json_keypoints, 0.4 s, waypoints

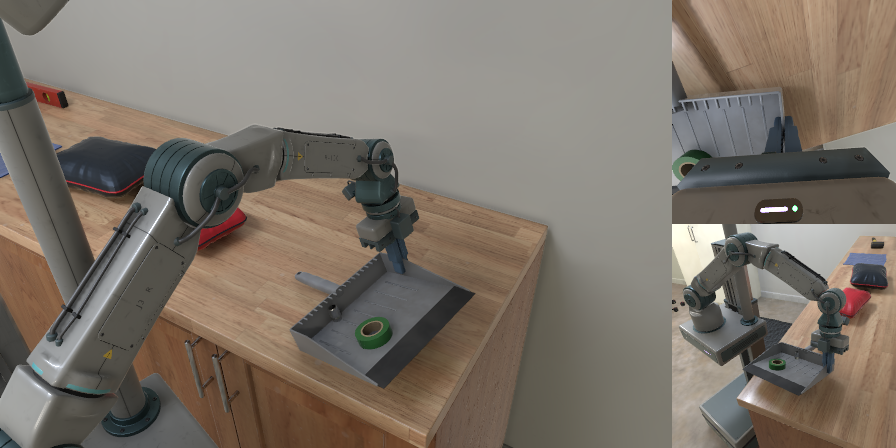R 13 664 70, 24 13 -96, -7 99 12, 2. Camera 583 42 765, -63 52 -58, 66 75 -4
{"arm": {"points": [-16.5, 647.5, 185.3, 13.6, 652.5, 68.7, 11.9, 674.7, 71.3]}}

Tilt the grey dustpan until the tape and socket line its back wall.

{"arm": {"points": [-31.3, 642.5, 187.5, 8.4, 651.9, 74.2, 6.7, 671.6, 77.0]}}
